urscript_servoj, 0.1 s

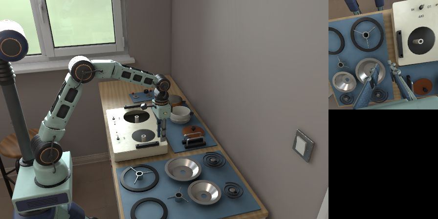R joints -19 27 -11 88 5 66 0, 542 99 188, -1 0 -100, -11 99 0, 30. Torso joints 353. Base. Camera 253 -1064 1009, 22 84 -49, 97 -25 0
servoj([-0.3331, 0.4702, -0.1948, 1.5406, 0.0944, 1.1499, 0.0048])
rq_move(200)
set_torso([0.353])
set_base([0.000, 0.000, 0.0000])

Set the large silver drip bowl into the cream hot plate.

servoj([-0.2949, 0.5870, -0.1812, 1.4615, 0.1090, 1.1040, -0.0518])
